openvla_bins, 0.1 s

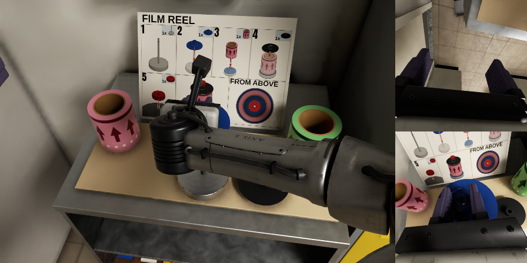R 2 -48 631, 18 -37 91, 98 10 -16, 27. L -402 -100 580, 5 66 75, 99 8 -14, 94. Base. Camera 1607, -5 -66 -75

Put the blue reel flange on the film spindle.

128 129 129 128 128 128 0 128 128 128 128 128 128 255 128 128 128
